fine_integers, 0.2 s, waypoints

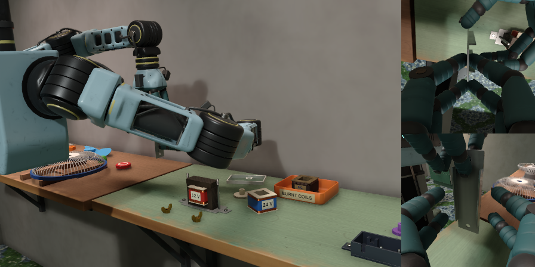R 405 -114 165, -60 80 0, 80 60 0, 53, tips 19 -34 131, 19 34 131, -19 34 131, -19 -34 131. L 374 -101 214, 0 -1 -100, 20 -98 1, 0, tips 19 6 131, 19 -6 131, -19 -4 130, -19 6 130. Base. Camera -332 -894 367, 73 65 -18, 65 -75 -6
40535,-11364,16460,-7234,-14457,-7186,5256,1855,-3447,13111,1857,3429,13113,-1857,3384,13121,-1857,-3400,13139,37435,-10104,21412,31190,3118,12,0,1854,564,13080,1857,-648,13097,-1857,-435,13020,-1857,618,12997,0,0,0

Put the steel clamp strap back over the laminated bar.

40466,-11356,16412,-7230,-14462,-7182,5226,1855,-3437,13108,1857,3423,13112,-1857,3412,13121,-1857,-3414,13137,37483,-9254,21458,31118,-4055,55,0,1854,-963,12267,1857,1491,11850,-1857,1496,11895,-1857,-1330,11886,0,-4,2
